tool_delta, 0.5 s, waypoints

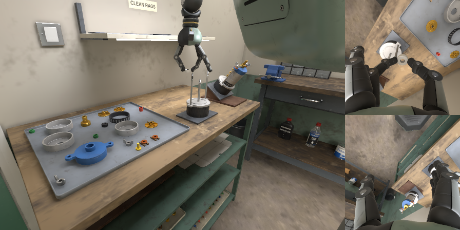R 393 -19 608, 0 100 0, -100 0 -2, 126, tips 0 -75 145, 23 74 147, 0 74 147, -23 74 147. L 65 105 719, 0 100 -1, -99 0 11, 21, tips 0 20 144, 23 -86 141, 0 -18 146, -23 -86 141. Base. Camera 343, 1 40 92, 100 -2 0

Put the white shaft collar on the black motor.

R499498501500500500500 L439446533499499511485t500496499i500500500m500506498r500500500 B500500500
